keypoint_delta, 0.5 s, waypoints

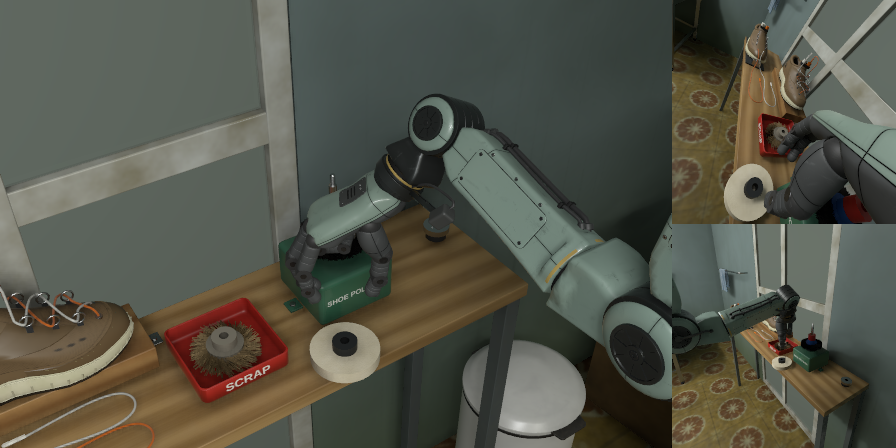R -4 695 767, 0 100 0, -100 0 0, 57, tips 19 18 149, 31 94 150, 8 94 150, -13 48 79. Camera 827, -1 61 79, 100 2 0

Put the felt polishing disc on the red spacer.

R500569498497500521504500476t500502500i500499500m500499500r500500500
